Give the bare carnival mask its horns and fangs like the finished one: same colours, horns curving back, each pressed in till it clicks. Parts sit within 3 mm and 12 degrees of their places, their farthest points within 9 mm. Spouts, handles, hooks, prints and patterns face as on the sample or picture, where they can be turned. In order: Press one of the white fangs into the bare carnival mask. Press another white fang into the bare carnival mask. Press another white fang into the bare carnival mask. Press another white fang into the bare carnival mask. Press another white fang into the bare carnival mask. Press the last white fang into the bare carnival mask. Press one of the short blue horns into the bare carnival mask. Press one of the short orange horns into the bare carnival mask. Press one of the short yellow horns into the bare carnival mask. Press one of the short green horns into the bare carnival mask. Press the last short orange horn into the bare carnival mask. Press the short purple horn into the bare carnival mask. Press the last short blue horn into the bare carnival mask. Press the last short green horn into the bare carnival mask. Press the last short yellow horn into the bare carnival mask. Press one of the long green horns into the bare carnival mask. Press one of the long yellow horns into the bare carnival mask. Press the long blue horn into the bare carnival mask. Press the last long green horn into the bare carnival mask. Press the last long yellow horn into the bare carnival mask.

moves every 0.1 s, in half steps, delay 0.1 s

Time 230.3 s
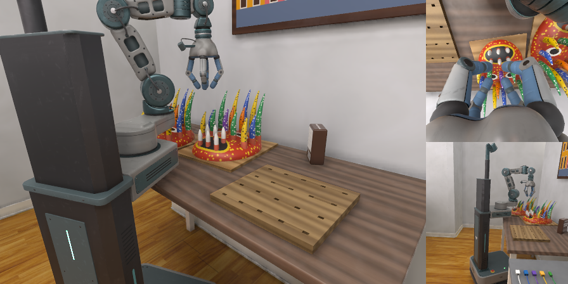C519 R492525494500600500506500600033t500474657i526500657m500526658r474500657e423467472

hold
hold
hold
hold
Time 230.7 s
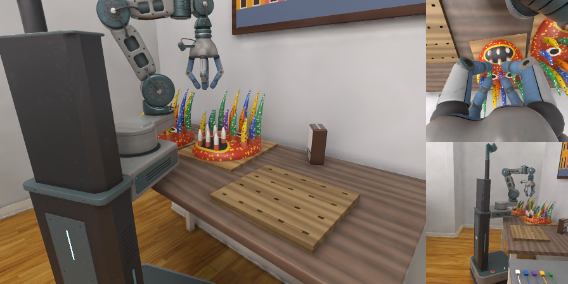C519 R492525494500600500506500600033t500474657i526500657m500526658r474500657e423467472

done
